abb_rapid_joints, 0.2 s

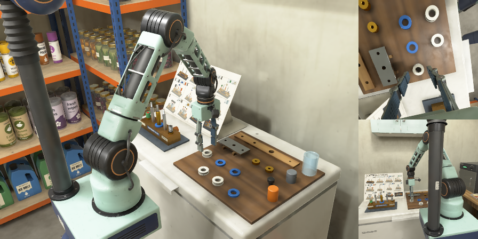R joints -10 34 12 103 -10 43 -62, 491 166 70, 0 0 -100, -100 0 0, 57. Torso joints 379. Base. Camera -235 -722 784, 50 73 -46, 81 -59 -7
MoveAbsJ [-10.4,34.3,12.2,103.5,-10.2,43.5,-62.1], vmax, fine, tool0;
g_MoveTo 57.3;
Set_torso [378.7];
Set_base [0.0,0.0,0.0];

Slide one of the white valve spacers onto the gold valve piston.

MoveAbsJ [-10.8,35.8,11.9,103.6,-10.6,41.9,-61.7], vmax, fine, tool0;
Set_base [0.0,0.2,0.0];
